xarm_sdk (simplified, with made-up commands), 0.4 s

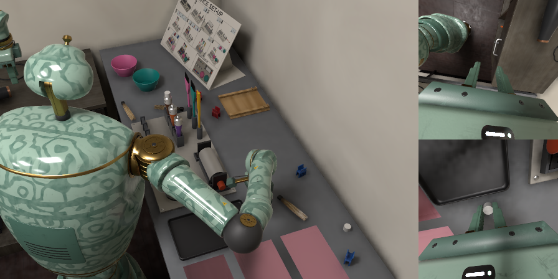R 190 -517 10, 0 0 -100, 87 50 1, 20. L 382 333 263, 0 0 -100, 87 48 0, 36. Base. Camera -681 -527 1160, 70 13 -70, 19 -98 0
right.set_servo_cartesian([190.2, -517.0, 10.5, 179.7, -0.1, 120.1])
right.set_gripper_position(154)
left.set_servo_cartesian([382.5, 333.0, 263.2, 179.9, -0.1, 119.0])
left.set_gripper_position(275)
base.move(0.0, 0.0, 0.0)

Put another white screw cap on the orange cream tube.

right.set_servo_cartesian([191.1, -515.0, 30.2, 179.7, -0.1, 120.6])
right.set_gripper_position(86)
left.set_servo_cartesian([382.7, 333.1, 263.1, 179.9, -0.1, 119.0])
base.move(0.1, 0.0, 0.0)
